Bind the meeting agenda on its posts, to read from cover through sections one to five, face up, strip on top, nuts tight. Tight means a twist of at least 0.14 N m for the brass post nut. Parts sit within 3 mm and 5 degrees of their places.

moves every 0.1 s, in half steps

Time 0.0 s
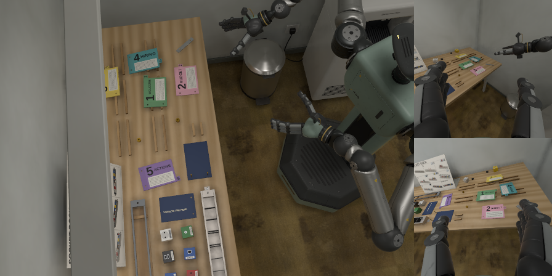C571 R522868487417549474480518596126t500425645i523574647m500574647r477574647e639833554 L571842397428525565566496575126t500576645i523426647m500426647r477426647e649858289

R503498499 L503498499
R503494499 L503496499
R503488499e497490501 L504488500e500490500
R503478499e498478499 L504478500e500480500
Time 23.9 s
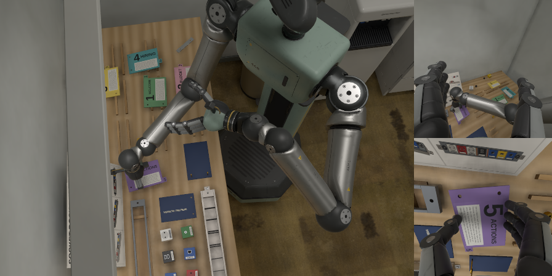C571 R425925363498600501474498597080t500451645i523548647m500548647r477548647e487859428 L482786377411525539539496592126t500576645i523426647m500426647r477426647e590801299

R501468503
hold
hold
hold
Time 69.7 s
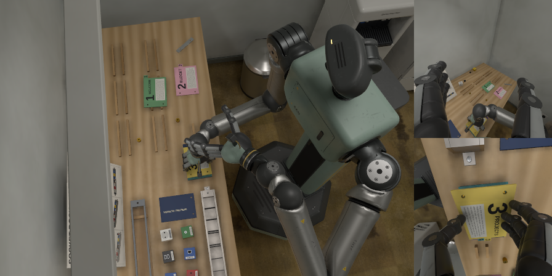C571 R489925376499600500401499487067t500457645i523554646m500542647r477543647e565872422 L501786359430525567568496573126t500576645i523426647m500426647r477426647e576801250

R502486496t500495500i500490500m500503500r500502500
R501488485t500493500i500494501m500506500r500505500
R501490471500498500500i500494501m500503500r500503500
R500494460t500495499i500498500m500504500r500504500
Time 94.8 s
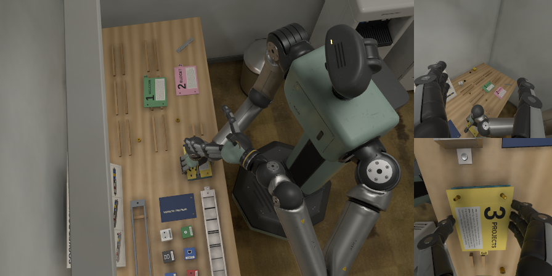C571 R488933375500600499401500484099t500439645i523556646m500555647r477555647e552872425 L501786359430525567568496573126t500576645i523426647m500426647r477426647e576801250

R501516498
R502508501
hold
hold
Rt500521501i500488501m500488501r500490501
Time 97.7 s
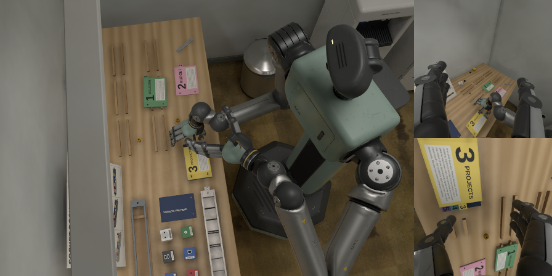C571 R476918402470595491406469486104t500438645i523561647m500560647r477560647e574872424 L501786359430525567568496573126t500576645i523426647m500426647r477426647e576801250

R499506515m500501500e524496514
Re513500529 L500500504
Re510498525
R503500504i500500501
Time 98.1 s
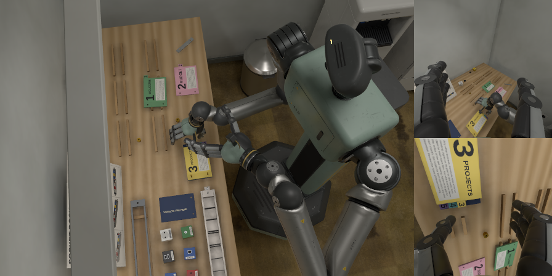C571 R476919403469595492406468486105t500438645i523561646m500561647r477560647e578871429 L501786360430525567568496573126t500576645i523426647m500426647r477426647e577801250

Re507498517
R503498499500502500500e506498523
R502500501e505498534
R501500516501500503500r500501500e509498513
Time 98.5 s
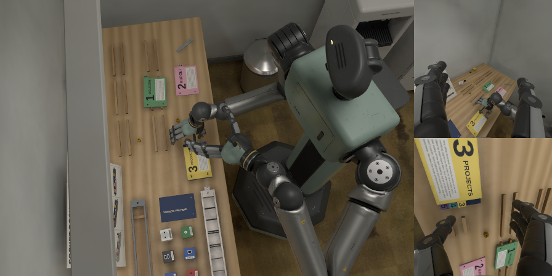C571 R476919403469595493406468486105t500438645i523561647m500561647r477560647e579871434 L501786359430525567568496573126t500576645i523426647m500426647r477426647e577801250

R493500559501502507500i500499500m500499500r500499500e524496483
R489500595504502511500t500501500e532494458
R491500594505502507500t500503501r500499500e520496459
R496500581507504504500t500508501i500497500m500496500r500497500
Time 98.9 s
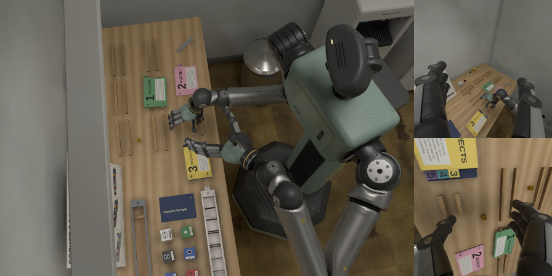C571 R474919421464593496408464486103t500440645i523560647m500560647r477560647e585870427 L501786359430525567568496573126t500576645i523426647m500426647r477426647e577801250

R494500575508504502500t500501500i500501500m500499500r500500499
R494500584507502499500t500505501i500497501m500497501r500497501e486504493
R494502598506502492500t500498500i500499500m500499500r500499500e465508485
R495504614507502486500t500502500i500498500m500498500r500497500e439510474
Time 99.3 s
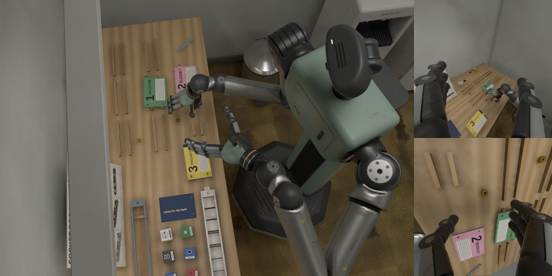C571 R472919441467594503406468486097t500442646i523558647m500557647r477557647e581870424 L501786359430525567568496573126t500576645i523426647m500426647r477426647e577801250

R494506620503502477500t500511500i500494500m500494500r500493500e405510471
R495508618499502470500t500500499i500499500m500499500r500499500e385508494
R494510615495502464500t500499500m500499500r500499500e378504533
R495512605495500462500t500495500i500501500m500502500r500502500
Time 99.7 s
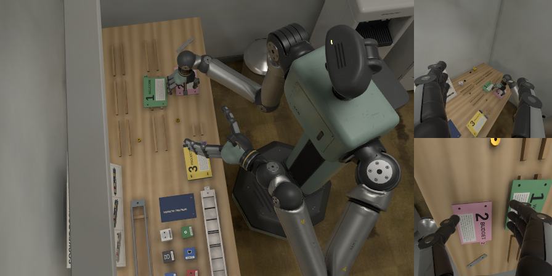C571 R471922467490599501401490488092t500445645i523556647m500554647r477554647e558872421 L501786359430525567568496573126t500576645i523426647m500426647r477426647e577801250

R497518574495500470500t500497500
R501522538497500483500
R504512513
R504500502
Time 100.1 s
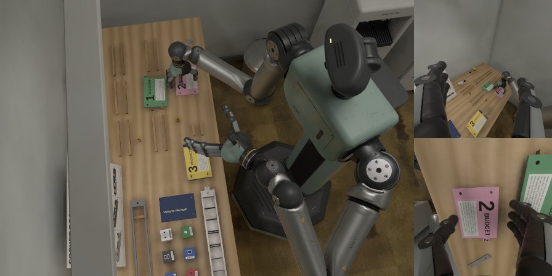C571 R471925475501600499401501488095t500443645i523556647m500555647r477555647e548871430 L501786360430525567568496573126t500576645i523426647m500426647r477426647e577801250

hold
hold
hold
R504502502
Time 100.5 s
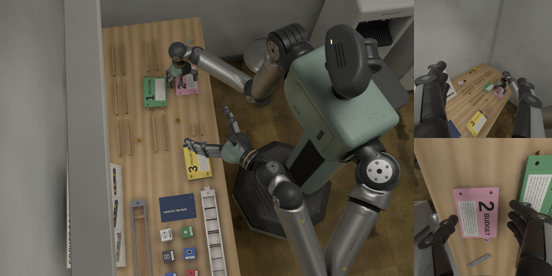C571 R471925475501600499401501488095t500443645i523556647m500555647r477555647e548871430 L501786359430525567568496573126t500576645i523426647m500426647r477426647e577801250

R509514504501504503500
R516526508503506504500
R519528507503504504500
R515524505503502504500
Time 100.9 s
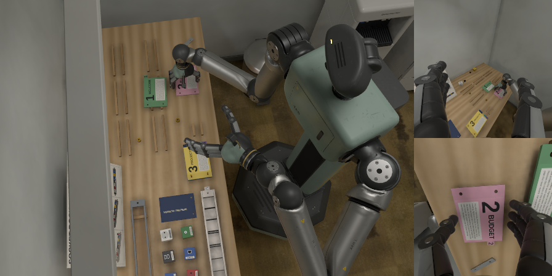C571 R474931476499600501400499491095t500443645i523556647m500556647r477555647e551872431 L501786360430525567568496573126t500576645i523426647m500426647r477426647e577801250

R509520504
R504516502
R502514501
R503512499
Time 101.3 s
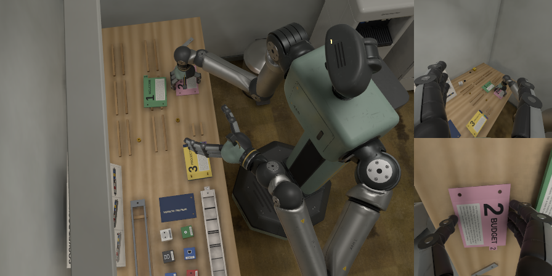C571 R474934477499600501400499492096t500442645i523556647m500556647r477555647e553872433 L501786359430525567568496573126t500576645i523426647m500426647r477426647e577801250

R503506499
Rt500501500
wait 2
Rt500504500i500498500m500498500
R503502499t500508500i500495500m500494500
R503500499t500511500i500498500m500497500
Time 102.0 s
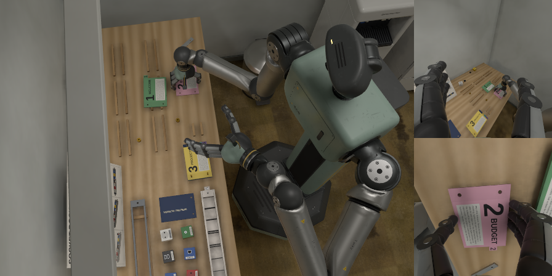C571 R474934477499600502400499491094t500443645i523555647m500555647r477556647e553872433 L501786359430525567568496573126t500576645i523426647m500426647r477426647e577801250

Rt500512501i500502500m500502500
Rm500502500
R502500501t500508501
Rt500507500
Rt500507500i500501500
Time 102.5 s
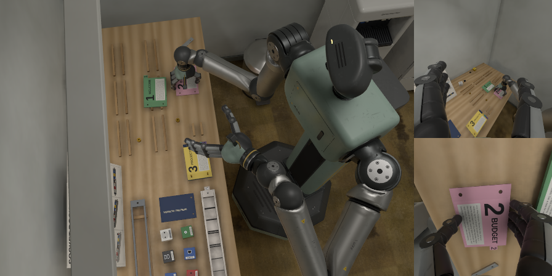C571 R474934477499600501400499492087t500451645i523557647m500556647r477556647e553872433 L501786359430525567568496573126t500576645i523426647m500426647r477426647e577801250

R500500500t500501500
Rt500501500i500497500m500496500r500496500
Rt500500501i500498500m500497500r500497500
R503498499t500501500i500498500
Rt500502500i500498500m500497500r500497500
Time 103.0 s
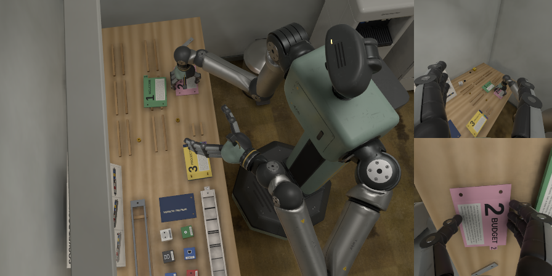C571 R474934477499600501400499492085t500451645i523555647m500554647r477554647e553872433 L501786359430525567568496573126t500576645i523426647m500426647r477426647e577801250

Rt500504500i500497500
R502498501t500504500i500497500m500497500r500496500
Rt500506500i500497500m500496501
R500494500t500506500i500497501r500496501
R500490500t500506500
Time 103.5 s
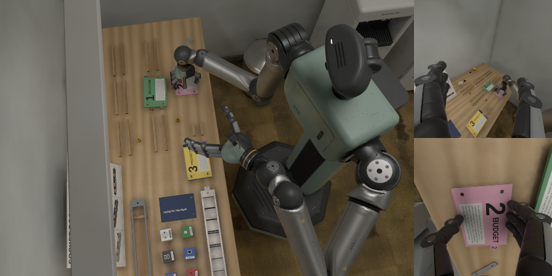C571 R474933477499600501400499492080t500454645i523552647m500552647r477552647e553872432 L501786360430525567568496573126t500576645i523426647m500426647r477426647e577801250

R502482501t500507499i500497500m500496500r500496500
R503474499t500508500
R503462499i500497500m500495500r500495500
R503452499t500510499i500496500
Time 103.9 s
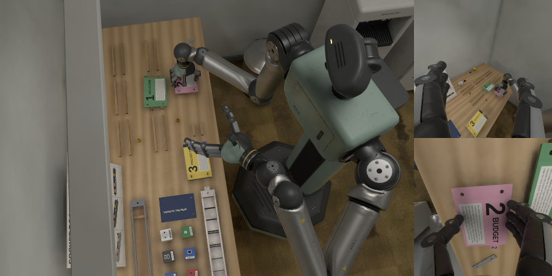C571 R474927477498600501400498492080t500454645i523551647m500551647r477551647e552872430 L501786360430525567568496573126t500576645i523426647m500426647r477426647e577801250

R501446498t500511499m500494500r500494500
R502446501i500495500
R502464501t500512499m500493500r500493500
Rt500513498i500494500
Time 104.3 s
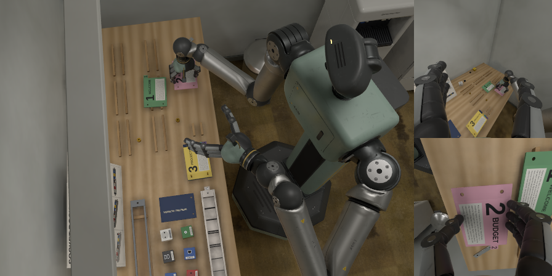C571 R475918476498600501400498492080t500454645i523551647m500551647r477551647e550871427 L501786359430525567568496573126t500576645i523426647m500426647r477426647e577801250

hold
R502498501
R502498496
R503496477
R503496450
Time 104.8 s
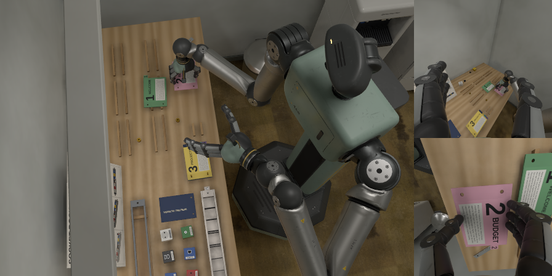C571 R474918475499600501400499492080t500454645i523551647m500551647r477551647e551871427 L501786360430525567568496573126t500576645i523426647m500426647r477426647e577801250

R503496421
R503496399500498500500
R505496386
R505496382500498500500
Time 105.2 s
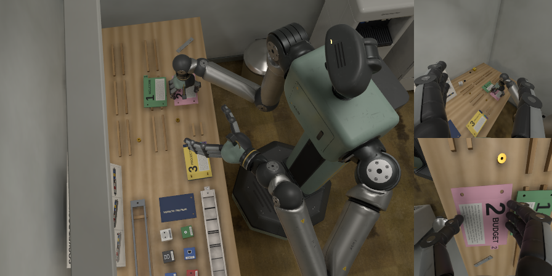C571 R475918454499600501400499491080t500454645i523551647m500551647r477551647e559872421 L501786359430525567568496573126t500576645i523426647m500426647r477426647e577801250

R504494388
R504496393498498499500
R503496414
R502496429498498499500
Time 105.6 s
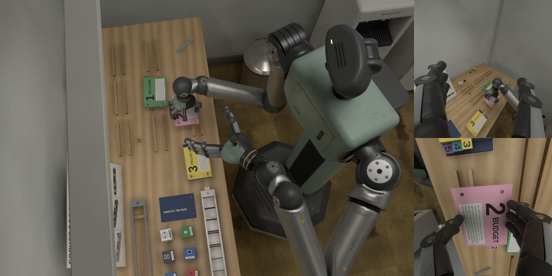C571 R475918430499600501401499489080t500454645i523551647m500551647r477551647e564872420 L501786359430525567568496573126t500576645i523426647m500426647r477426647e577801250

R503498430
R508498417499498502500
R513496402
R520494392498498499500
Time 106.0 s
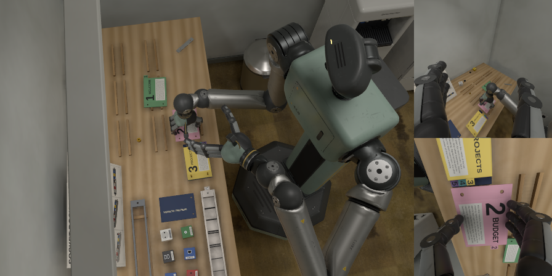C571 R477918411499600501401499488080t500454645i523551647m500551647r477551647e565872421 L501786359430525567568496573126t500576645i523426647m500426647r477426647e577801250

R531496388e500498491
R536496391498498499500e502498492
R539498403e502500496
R536500419500498500500e499500497
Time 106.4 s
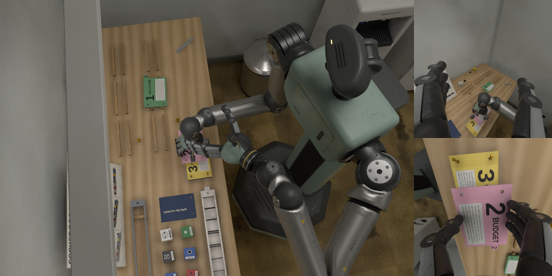C571 R484918388500600500401500487080t500454645i523551647m500551647r477551647e566872421 L501786359430525567568496573126t500576645i523426647m500426647r477426647e577801250

R524512452
R512522477
R505518494
hold
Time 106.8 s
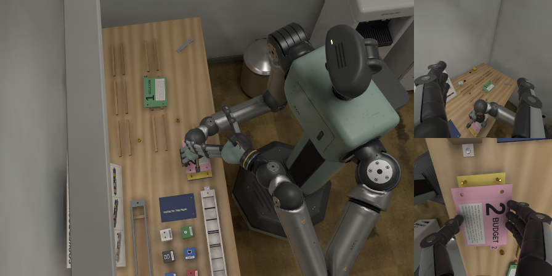C571 R488921380500600501401500486080t500454645i523551647m500551647r477551647e565872422 L501786359430525567568496573126t500576645i523426647m500426647r477426647e577801250

hold
R502498501
R501498498
R504500488497500501500
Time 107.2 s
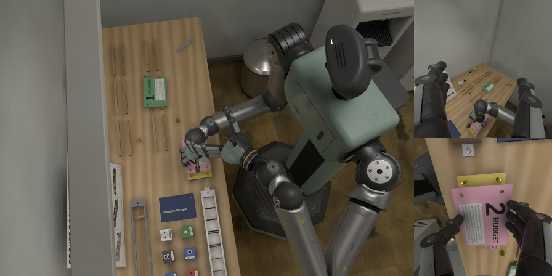C571 R488922380500600500401500486080t500454645i523551647m500551647r477551647e565872422 L501786359430525567568496573126t500576645i523426647m500426647r477426647e577801250

R504502479
R505506480
R503506486
R503504495
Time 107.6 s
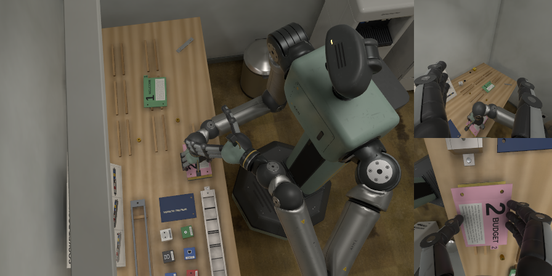C571 R488923376499600499401499486080t500454645i523551647m500551647r477551647e564872422 L501786359430525567568496573126t500576645i523426647m500426647r477426647e577801250

R503500499
hold
hold
R502502501501500503500
R502506501
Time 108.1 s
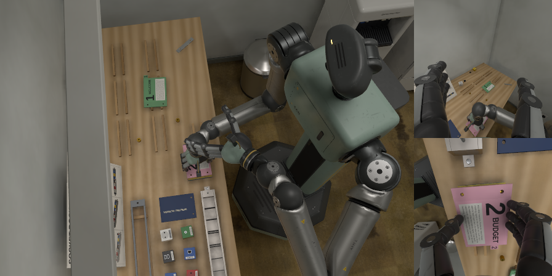C571 R488923375499600500401499486080t500454645i523551647m500551647r477551647e564872422 L501786359430525567568496573126t500576645i523426647m500426647r477426647e577801250

R501508503
R502508501
hold
hold
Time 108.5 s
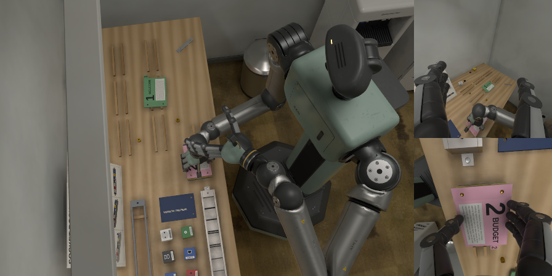C571 R488925376498600500401498486080t500454645i523551647m500551647r477551647e564872423 L501786359430525567568496573126t500576645i523426647m500426647r477426647e577801250

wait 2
R503498504500502500500
R503502504
R502504501
R500506500
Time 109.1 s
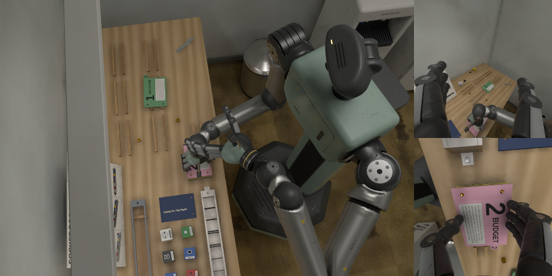C571 R489926376498600500401498487080t500454645i523551647m500551647r477551647e564872424 L501786359430525567568496573126t500576645i523426647m500426647r477426647e577801250

R499506502
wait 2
R502498501
hold
R502500501
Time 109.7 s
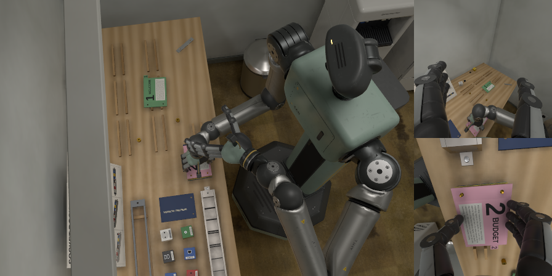C571 R488927376498600500401498487080t500454645i523551647m500551647r477551647e564872424 L501786359430525567568496573126t500576645i523426647m500426647r477426647e577801250

R502508501
R502516501
R502514501
R502510501
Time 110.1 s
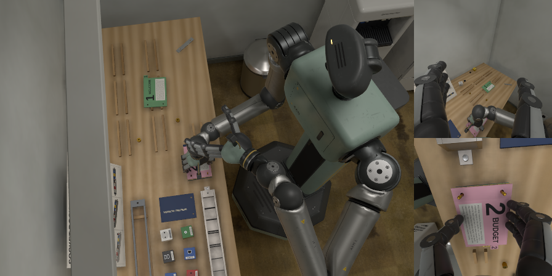C571 R488930376498600500401498487080t500454645i523551647m500551647r477551647e563872425 L501786359430525567568496573126t500576645i523426647m500426647r477426647e577801250

hold
hold
hold
R501500503t500511499i500495500m500494500r500494500
Rt500502500i500499500m500499500r500498500
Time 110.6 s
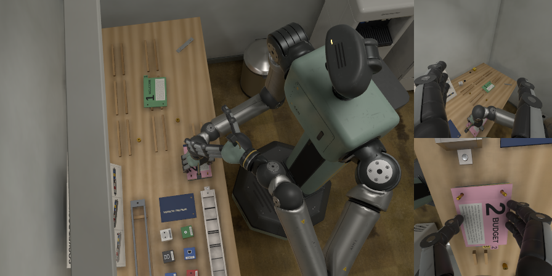C571 R488931376498600500401498487080t500454645i523551647m500551647r477551647e563872425 L501786359430525567568496573126t500576645i523426647m500426647r477426647e577801250

Rt500491501i500504500m500504500r500504500
R502498501t500488500i500505500m500505500r500506500
Rt500486500m500505500
Rt500489499r500503500
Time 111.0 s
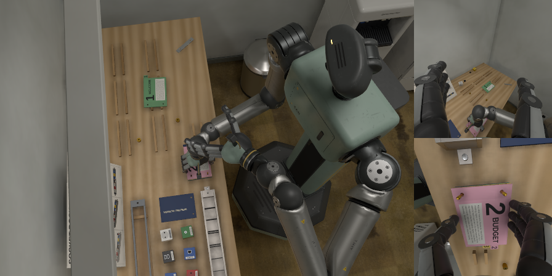C571 R488931376498600500401498487095t500443645i523556647m500556647r477556647e563872425 L501786359430525567568496573126t500576645i523426647m500426647r477426647e577801250

Rt500495500
Rt500499500
R502498501i500502500m500502500r500501500
R502494501
R501480503t500498500i500504500m500504500r500503500
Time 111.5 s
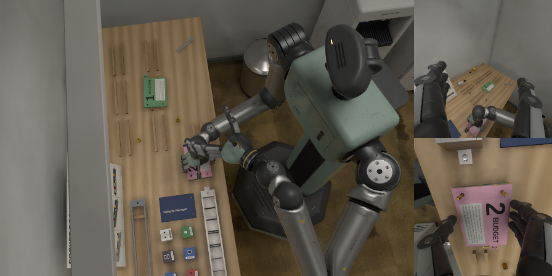C571 R488930376498600500401498487100t500440645i523557647m500557647r477557647e563872425 L501786359430525567568496573126t500576645i523426647m500426647r477426647e577801250

R501462503
R492452516496500507500t500497500i500503500m500503500r500504500
R475456546493500519500t500497500i500503500m500502500
R460470576492502530500t500497500m500503500r500503500
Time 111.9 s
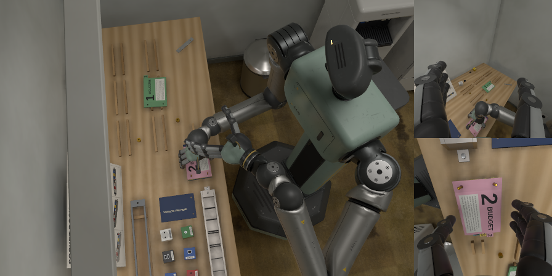C571 R486921380492600497401491487106t500438645i523561647m500561647r477561647e567872426 L501786359430525567568496573126t500576645i523426647m500426647r477426647e577801250

R447486597489504535500i500502500
R439494608489504535500t500498500i500502500m500503500r500502500
R438498607495502529500t500498500i500502500
R440500598501502521500t500498500i500502500r500502500
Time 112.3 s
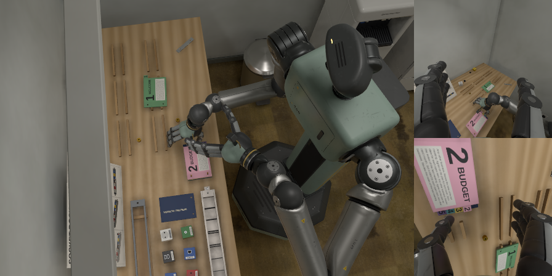C571 R472919402468594491406467490112t500435645i523563647m500564647r477563647e574871437 L501786360430525567568496573126t500576645i523426647m500426647r477426647e577801250

R446500587504504515500i500502500e483500525
R454498575506504510500t500499500i500501500m500501500r500502500e475500523
R461498565506504505500t500499500e474500512
R460498567507502499500t500498500i500501500m500502500r500502500e462504492
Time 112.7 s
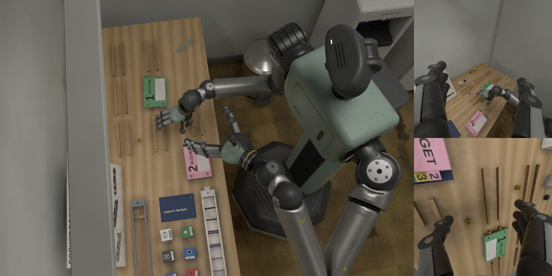C571 R461919419460592496409460491115t500433645i523565647m500565647r477566647e570871439 L501786359430525567568496573126t500576645i523426647m500426647r477426647e577801250

R447498583507502495500r500501500e438504476
R438500594505502485500t500498500i500502500m500502500r500501500e405502462
R431500602504502473500r500501500
R430498599503502463500t500498500i500502500m500501500r500502500
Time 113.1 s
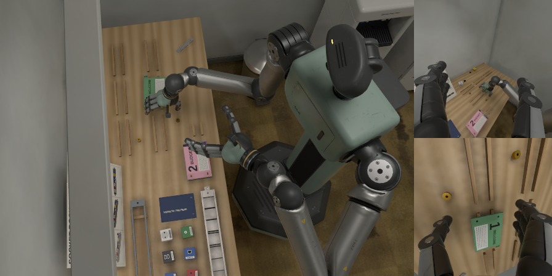C571 R447919440471596500405471491119t500431645i523567647m500568647r477567647e550871432 L501786359430525567568496573126t500576645i523426647m500426647r477426647e577801250

R433498594499500457500t500499500
R447502579499500462500
R468510556500500473500
R488516530501502485500
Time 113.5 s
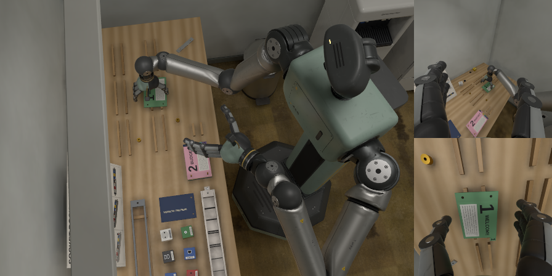C571 R436921457498600499400498492121t500430645i523569647m500568647r477569647e522861437 L500786360430525567568496573126t500576645i523426647m500426647r477426647e577801250

R499508511
R503498499502500501500
hold
hold
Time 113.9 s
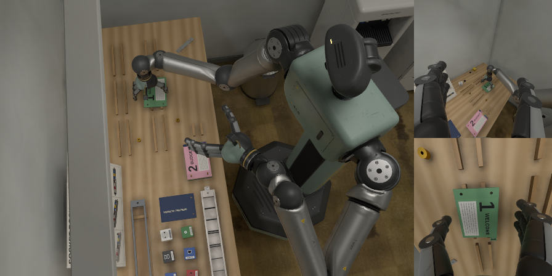C571 R435922458501600499400501492121t500430645i523569647m500568647r477569647e520860439 L501786359430525567568496573126t500576645i523426647m500426647r477426647e577801250

hold
R510518507502502501500
R517536511501504503500r500499500
R518540509501504503500
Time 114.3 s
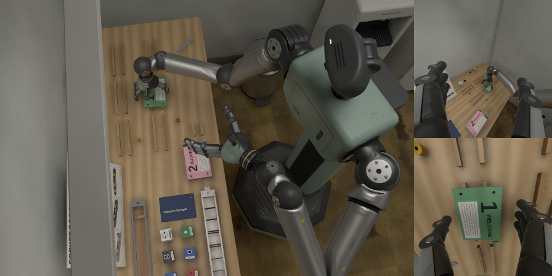C571 R437926459500600500400500494121t500430645i523569647m500568647r477569647e522861441 L501786360430525567568496573126t500576645i523426647m500426647r477426647e577801250

R516538508501504503500t500502500m500499500
R509530504i500501500m500501500
R504522500t500508502i500497501m500497501r500497501
R503512499t500501500i500500499m500500499r500499500
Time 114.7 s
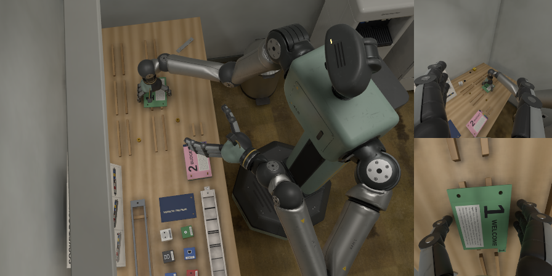C571 R438934460499600500400499495118t500432645i523569647m500568647r477567647e524862444 L501786360430525567568496573126t500576645i523426647m500426647r477426647e577801250

Ri500501500m500501500
Rt500509502i500497501m500496501r500495501
Rt500499500i500499500m500499500r500500499
Rt500501500i500499500m500499500r500499500
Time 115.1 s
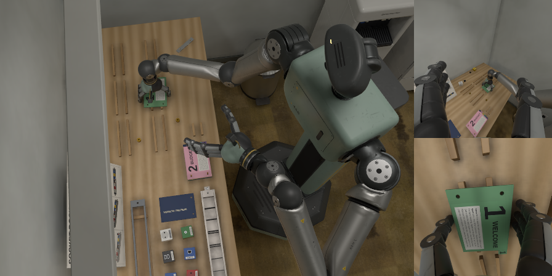C571 R438934460499600500400499495111t500437646i523567648m500565648r477564647e524862444 L501786360430525567568496573126t500576645i523426647m500426647r477426647e577801250

Rt500508501i500496501m500496501r500496501
Rt500497499i500499499m500501499r500501500
R502496496i500500499m500501499
Rr500503499
